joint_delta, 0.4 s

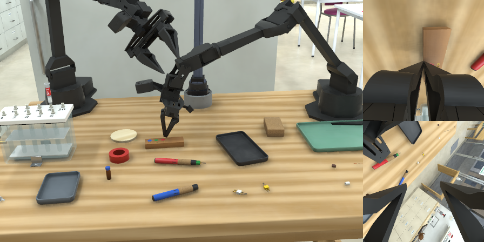R joints 56 4 91 -11 35 83, 378 -38 261, 52 57 -64, 13 69 71, 56. L joints 66 42 66 -1 55 -16, 303 -69 30, 13 -27 -95, 98 15 10, 0. Camera 1312 124 530, -90 -13 -41, -13 99 -3

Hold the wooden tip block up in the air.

R451511478613491306500 L501504446477546522530
